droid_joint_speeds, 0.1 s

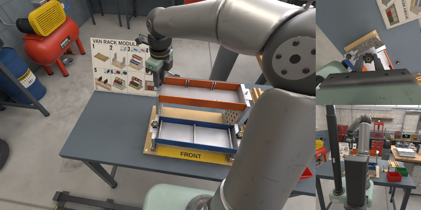R joints 8 18 44 98 -13 69 153, 460 219 262, 0 0 -100, 91 -41 0, 29. Torso joints 588. Base. Camera 7 161 681, 62 9 -78, 14 -99 0

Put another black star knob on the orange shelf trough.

[0.00, 0.00, 0.00, 0.00, 0.00, 0.00, 0.00, 1.00, 0.000, 0.000, 0.000, 0.00]
